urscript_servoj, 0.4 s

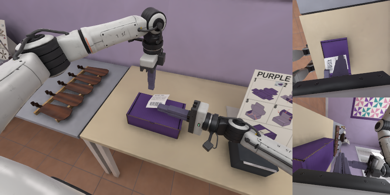R joints 56 30 -84 84 -18 27 -15, 495 102 149, 13 98 -14, 2 14 99, 0. L joints 86 27 -79 71 -98 96 -44, 571 171 179, 2 0 -100, 100 3 2, 0. Torso joints 376. Base. Camera 146 30 566, 65 25 -71, 36 -93 0
servoj([0.9832, 0.5267, -1.4668, 1.4631, -0.3143, 0.4672, -0.2646]) # right
rq_move(255) # right
servoj([1.4963, 0.4658, -1.3813, 1.2441, -1.7031, 1.6795, -0.7743]) # left
rq_move(255) # left
set_torso([0.376])
set_base([0.000, 0.000, 0.0000])

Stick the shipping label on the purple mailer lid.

servoj([0.9692, 0.5227, -1.4615, 1.4594, -0.3155, 0.4589, -0.2744]) # right
servoj([1.4949, 0.4654, -1.3822, 1.2423, -1.7050, 1.6760, -0.7760]) # left
set_base([0.000, 0.000, 0.0001])
